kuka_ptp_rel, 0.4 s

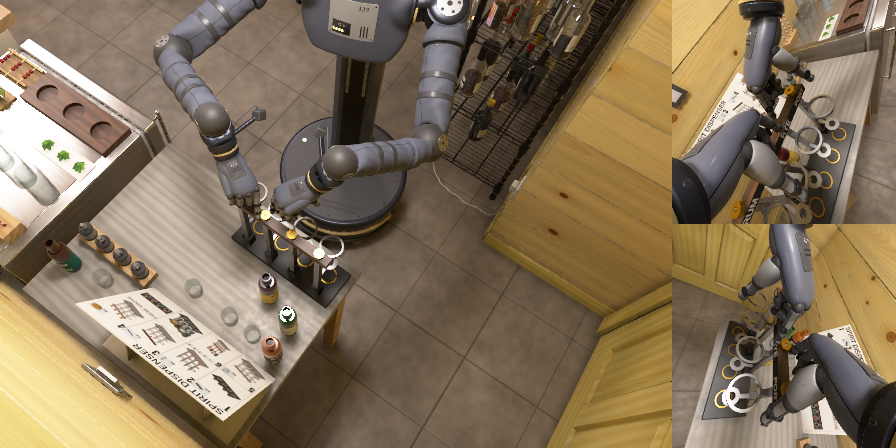R joints 71 35 -58 89 73 -73 1, 615 -117 284, 0 0 -100, 70 72 0, 71, tips 15 -12 123, 10 104 124, 6 43 74, -10 40 66, -21 39 60. L joints 64 9 -40 77 59 -86 -15, 614 -11 287, 0 0 -100, -47 88 0, 66, tips 15 12 123, 18 -94 127, 6 -44 74, -10 -40 66, -21 -39 60. Torso joints 739. Base. Camera 1161 194 1463, -41 -7 -91, -26 96 4

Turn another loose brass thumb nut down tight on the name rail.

R: PTP_REL {A1 -0.29, A2 0.49, A3 0.05, A4 1.04, A5 -0.11, A6 -0.04, A7 0.53}
R: GRIP(71.8)
R: SET_index({index_x 2.4, index_y 1.9, index_z -0.3})
L: PTP_REL {A1 0.43, A2 -0.30, A3 0.08, A4 -1.39, A5 0.09, A6 0.34, A7 -0.81}
L: GRIP(75.2)
L: SET_index({index_x 0.0, index_y -7.4, index_z -2.3})
